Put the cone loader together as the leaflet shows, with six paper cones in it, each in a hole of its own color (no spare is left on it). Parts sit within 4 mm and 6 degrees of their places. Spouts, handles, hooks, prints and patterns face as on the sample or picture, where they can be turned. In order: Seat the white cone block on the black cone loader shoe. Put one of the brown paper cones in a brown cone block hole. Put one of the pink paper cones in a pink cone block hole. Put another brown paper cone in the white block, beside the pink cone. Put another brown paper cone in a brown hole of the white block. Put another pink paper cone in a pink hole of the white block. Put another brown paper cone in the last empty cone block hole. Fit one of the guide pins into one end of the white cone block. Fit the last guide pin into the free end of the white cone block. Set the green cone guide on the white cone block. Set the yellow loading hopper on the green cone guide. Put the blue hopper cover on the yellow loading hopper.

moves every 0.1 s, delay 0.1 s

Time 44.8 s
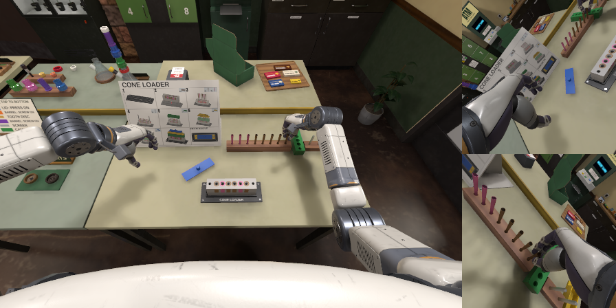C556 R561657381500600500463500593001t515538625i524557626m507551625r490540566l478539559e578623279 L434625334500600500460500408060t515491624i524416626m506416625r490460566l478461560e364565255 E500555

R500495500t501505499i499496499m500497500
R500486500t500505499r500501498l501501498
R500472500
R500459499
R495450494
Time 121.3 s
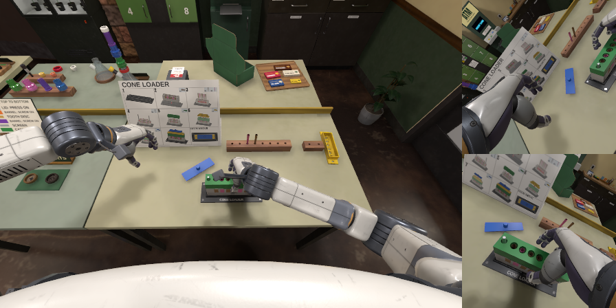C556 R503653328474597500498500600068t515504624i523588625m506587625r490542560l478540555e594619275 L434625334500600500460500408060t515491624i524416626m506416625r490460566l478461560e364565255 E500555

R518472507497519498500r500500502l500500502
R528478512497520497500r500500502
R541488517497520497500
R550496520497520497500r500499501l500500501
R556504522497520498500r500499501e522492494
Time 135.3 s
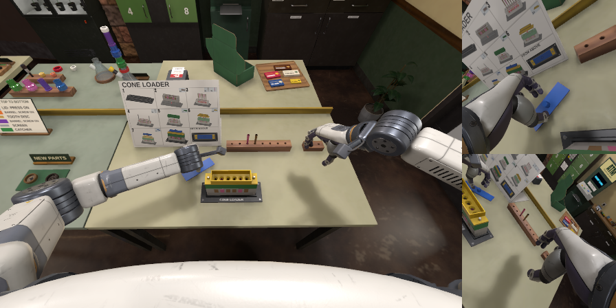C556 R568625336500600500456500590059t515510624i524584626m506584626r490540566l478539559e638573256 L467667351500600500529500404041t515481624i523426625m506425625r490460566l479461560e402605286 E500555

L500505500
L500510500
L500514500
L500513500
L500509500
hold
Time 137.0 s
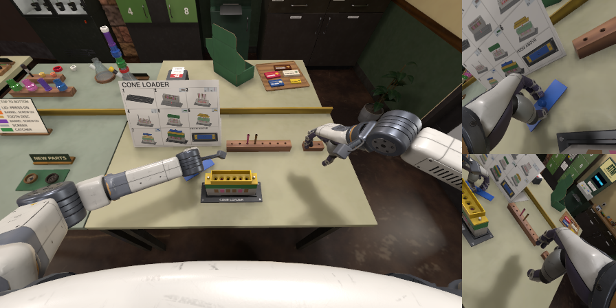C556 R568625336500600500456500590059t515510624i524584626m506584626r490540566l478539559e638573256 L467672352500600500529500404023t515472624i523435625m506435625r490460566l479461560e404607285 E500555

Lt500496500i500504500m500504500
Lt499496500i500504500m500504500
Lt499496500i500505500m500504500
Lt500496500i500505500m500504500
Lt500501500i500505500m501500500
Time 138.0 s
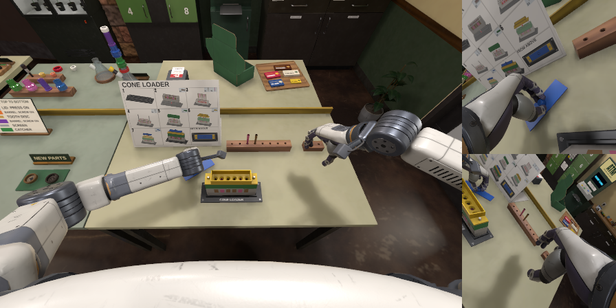C556 R568625336500600500456500590059t515510624i524584626m506584626r490540566l478539559e638573256 L466672352500600500529500404009t515466624i524442625m506441625r490460564l479461558e404607285 E500555

L500487500500501500500i499505498r500500497
L501474500500503500500t501490497r500500497l500500498
L502461499500507500500r500500497l500500498e487483506
R500500500 L504450496500510500500l500500498e484478508
L508444494500513500500t501489497m499506498r500499498l500499498e485475510
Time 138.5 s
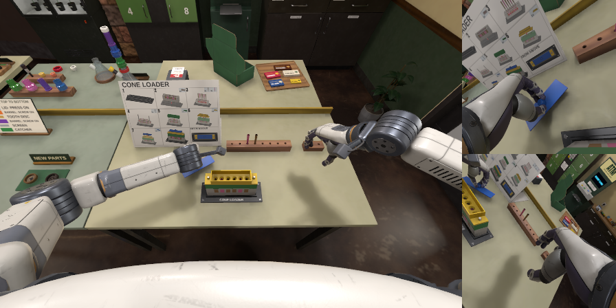C556 R568625336500600500456500590059t515510624i524584626m506584626r490540566l478539559e638573256 L467664351500600500526500403009t515466624i524443625m507441625r490460560l479460554e401604286 E500555

L514445489500515500500t501487496i499506498m499507497r500499498l500499498
L522448485500517500500
L531457478500519500500r500499499l500499499
L539468473500520500500i498506498l500499499
L544481469499517500500e517499515
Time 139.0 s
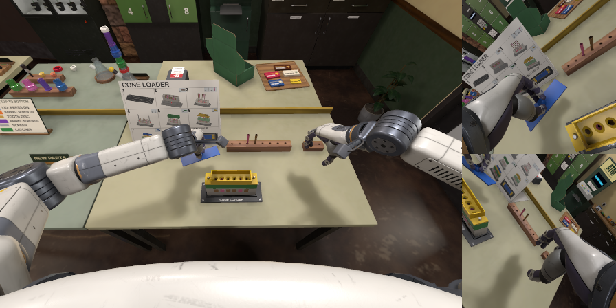C556 R568625336500600500456500590059t515510624i524584626m506584626r490540566l478539559e638574256 L475639346500600501501501400009t515465624i524443625m506441625r490459557l478459552e397595290 E500555

L546491467499513500500r499499499e525504516
L546498467499511500500
L543502470500512500500
L534504476500512500500
L521505485500510500500
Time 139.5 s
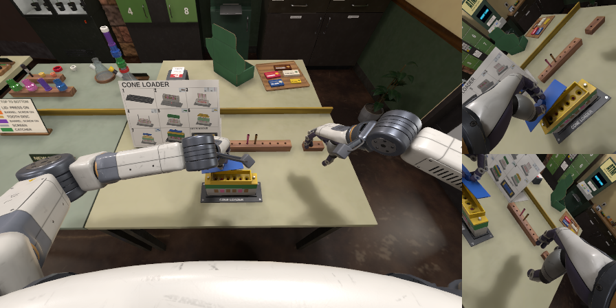C556 R568625336500600500456500590059t515510624i524584626m506584626r490540566l478539559e638573256 L496635331500600500478500403009t515465624i523443625m506441625r490458556l478458551e407597296 E500555

L509505493500506500500
L502505498
L500504500500501499500
hold
L500501500
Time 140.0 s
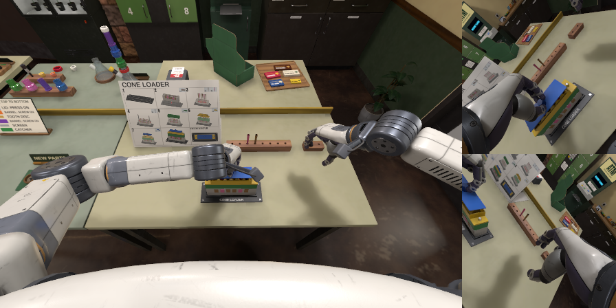C556 R568625336500600500456500590059t515510624i524584626m506584626r490540566l478539559e638574256 L501637327500600500468500405009t515465624i523443625m506441625r490458556l478458551e411599297 E500555

hold
L500500500
hold
L500501500501501500500
L500504499502501500500
L499507499
L499508499501501500500
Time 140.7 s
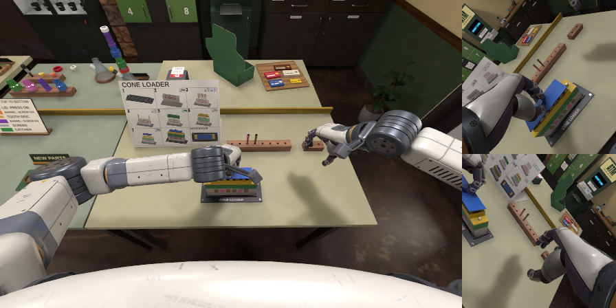C556 R568625336500600500456500590059t515510624i524584626m506584626r490540566l478539559e638573256 L501638327500600502467502406009t515465624i523443625m506441625r490458556l478458551e410599296 E500555

L500508500
L500508500
hold
L500502500
hold
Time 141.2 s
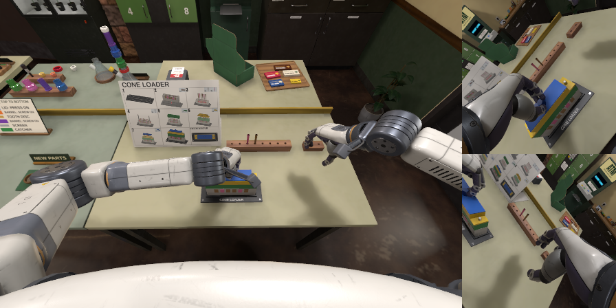C556 R568625336500600500456500590059t515510624i524584626m506584626r490540566l478539559e638573257 L501641327500600502466502406010t515466624i524442625m506441625r490458556l478458551e409601295 E500555

hold
Lt500494498i500503499m500503499
L500500500t501500500i500500501m500501500
Lt500502500i500498500m500498500
Lt500504500i500496500m500496500
Lt500510500i500488499m500489500r500501502l500501501
L500498500t500522500i500477500m500477500r501503503l501502505
L500490500t500520500i500479500m500480500r500501506l500501503
L498481500r500500504l501502503
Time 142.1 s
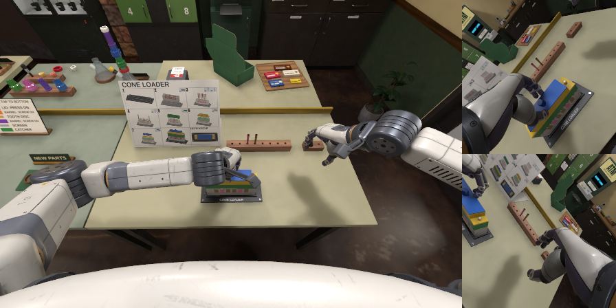C556 R568625336500600500456500590059t515510624i524584626m506584626r490540566l478539559e638573256 L501640327500600502466502406051t515486624i524420625m506420625r490460560l478460554e409600295 E500555

L489474502r500500503l501502503e491485506
L476471506r500500502e478479502
L460474510r500500502e463475492
L448480512r500500502l500500502e453474481
L442487512r500500502
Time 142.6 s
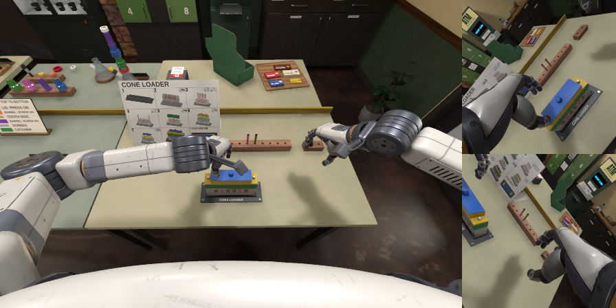C556 R568625336500600500456500590059t515510624i524584626m506584626r490540566l478539559e638573256 L491629329500600502466502406060t515491624i524416625m506416625r490460564l479462557e402594295 E500555

L442490513r500500502
L445492512l500499501
L450493512
L461494509
L472496506
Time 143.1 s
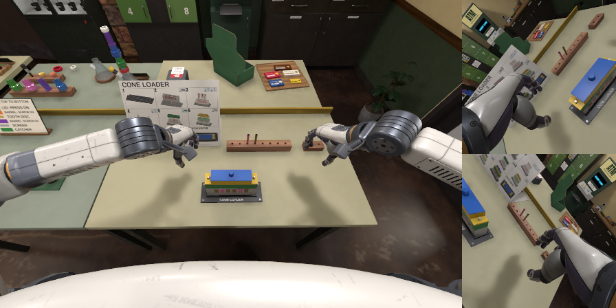C556 R568625336500600500456500590059t515510624i524584626m506584626r490540566l478539559e638573256 L465625335500600502466502406060t515491624i524416625m506416625r490460566l478461559e380582281 E500555

L484498504
L491499502
L496500501
hold
hold
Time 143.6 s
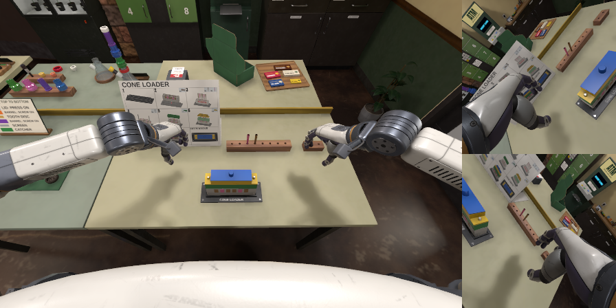C556 R568625336500600500456500590059t515510624i524584626m506584626r490540566l478539559e638573256 L459624336500600502466502406060t515491624i524416625m506416625r490460566l478461559e375578275 E500555

hold
hold
hold
hold
hold
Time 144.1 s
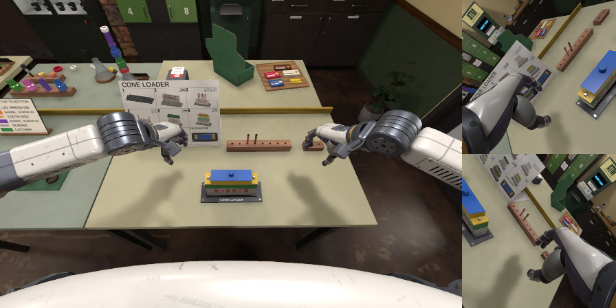C556 R568625336500600500456500590059t515510624i524584626m506584626r490540566l478539559e638573256 L459624336500600502466502406060t515491624i524416625m506416625r490460566l478461559e375578275 E500555

hold
hold
hold
hold
hold
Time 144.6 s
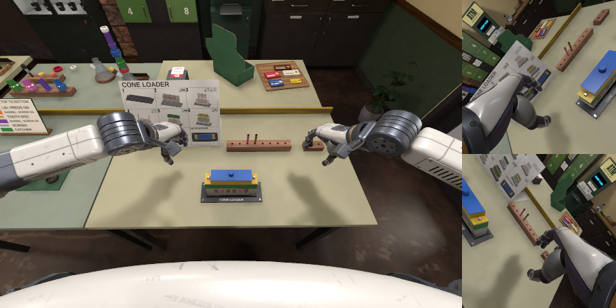C556 R568625336500600500456500590059t515510624i524584626m506584626r490540566l478539559e638573256 L459624336500600502466502406060t515491624i524416625m506416625r490460566l478461559e375578275 E500555

done
